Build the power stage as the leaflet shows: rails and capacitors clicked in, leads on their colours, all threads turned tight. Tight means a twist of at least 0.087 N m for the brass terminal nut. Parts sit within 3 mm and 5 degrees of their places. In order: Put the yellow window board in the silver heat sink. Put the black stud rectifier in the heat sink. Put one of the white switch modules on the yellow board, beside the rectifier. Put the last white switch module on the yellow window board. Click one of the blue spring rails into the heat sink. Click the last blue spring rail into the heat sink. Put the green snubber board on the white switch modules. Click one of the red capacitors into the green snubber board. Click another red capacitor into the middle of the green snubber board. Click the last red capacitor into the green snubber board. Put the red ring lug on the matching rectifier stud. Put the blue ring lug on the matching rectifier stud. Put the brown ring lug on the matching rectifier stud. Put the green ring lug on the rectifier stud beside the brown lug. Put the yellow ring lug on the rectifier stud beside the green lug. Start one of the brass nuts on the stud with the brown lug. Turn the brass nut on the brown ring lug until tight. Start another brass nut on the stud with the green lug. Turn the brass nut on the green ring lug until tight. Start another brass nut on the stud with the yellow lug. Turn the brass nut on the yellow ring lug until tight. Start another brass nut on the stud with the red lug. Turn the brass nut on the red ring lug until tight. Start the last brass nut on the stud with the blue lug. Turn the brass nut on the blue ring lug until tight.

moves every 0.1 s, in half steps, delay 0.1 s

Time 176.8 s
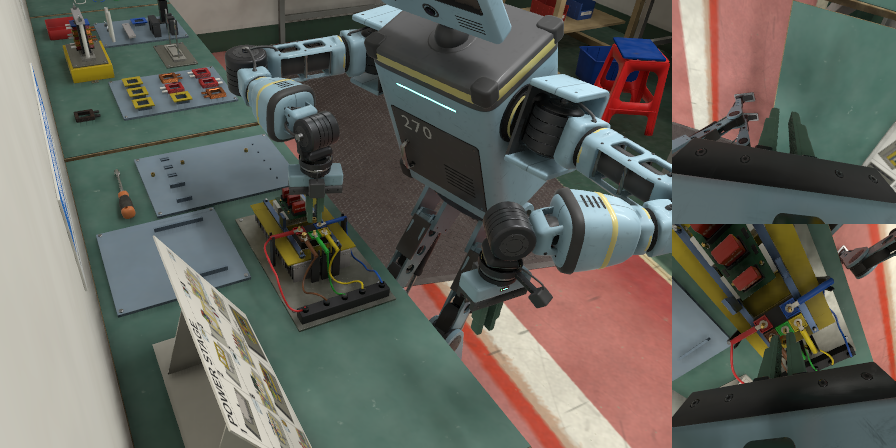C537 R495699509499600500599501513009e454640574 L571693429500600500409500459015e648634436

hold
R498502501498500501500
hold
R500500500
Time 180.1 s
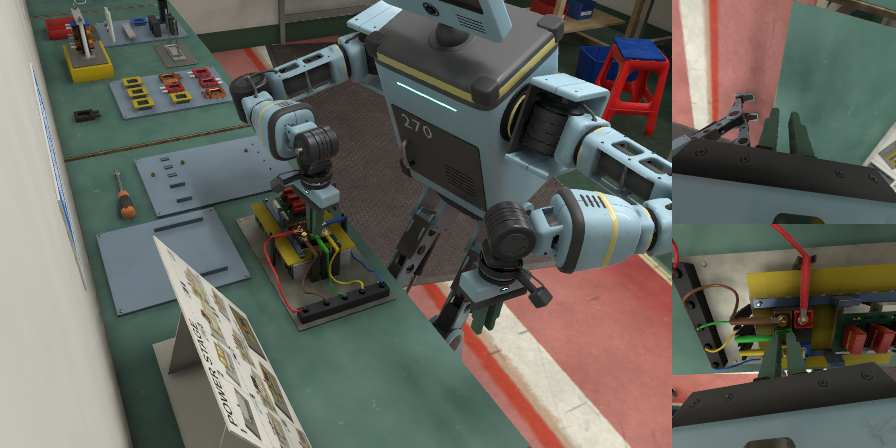C537 R495703509499600500461500592009e456657575 L571692429500600500409500459015e648633436

R500504500498620501500e503520503
R500504500498620501500
R500504500500584500500
R500504500500536500500
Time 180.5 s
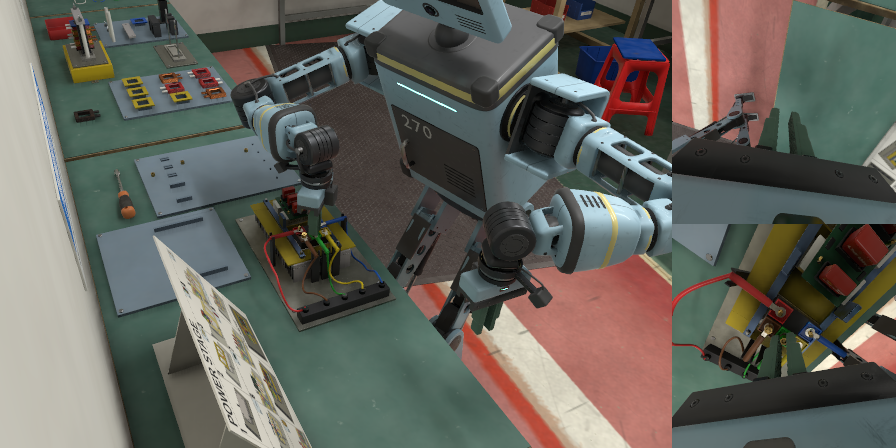C537 R495703509499600500544501590009e457661575 L571693429500600500409500459015e648634436

hold
hold
R500500500
hold
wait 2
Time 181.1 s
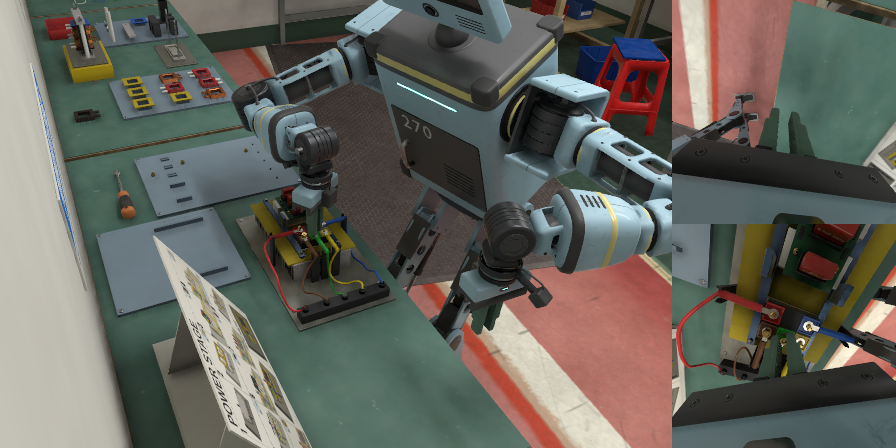C537 R495703509499600500551501586009e457661575 L571693429500600500409500459015e648634436

hold
R500502500500450500510
R500504500500400500505
R500502500500382500500
R500500500500384500500e492478501
